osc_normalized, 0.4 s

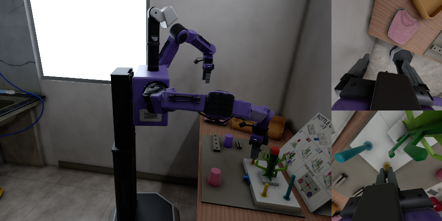R 544 -255 82, 1 0 -100, -66 -75 -1, 11. L 427 402 292, 0 0 -100, 0 -100 0, 94. Base. Camera 71 -1102 639, 4 93 -37, 100 -3 3

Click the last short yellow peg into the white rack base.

[0.007, -0.008, -0.078, 0.000, 0.000, 0.000, 1.00, 0.000, 0.000, 0.000, 0.000, 0.000, 0.000, -1.00, 0.000, 0.000, 0.000]
